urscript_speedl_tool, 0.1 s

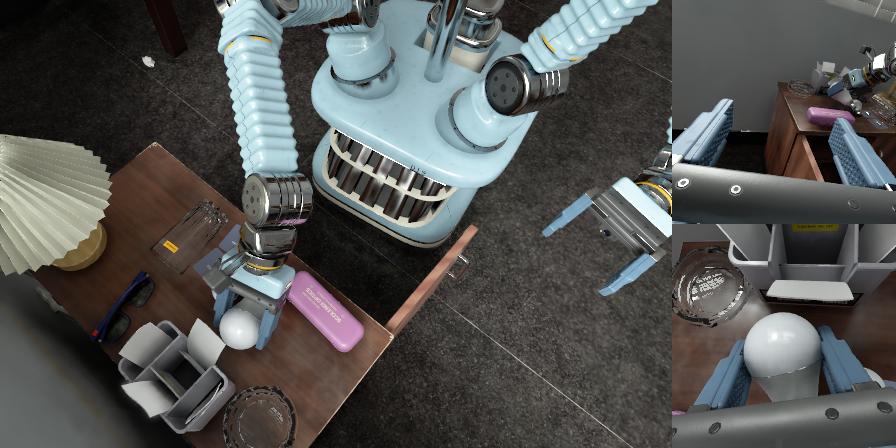R -129 676 155, -28 78 -56, -90 0 44, 64. L 346 555 226, -81 10 -58, -59 -4 81, 94. Camera 1184, 2 90 44, 100 -2 0

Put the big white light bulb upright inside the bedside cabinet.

speedl(in_tool([-0.042, -0.048, -0.177, 0.08, 0.27, -0.28]), a=5) # right
rq_move(92) # right
speedl(in_tool([0.000, 0.000, 0.000, 0.00, 0.00, 0.00]), a=5) # left
rq_move(0) # left
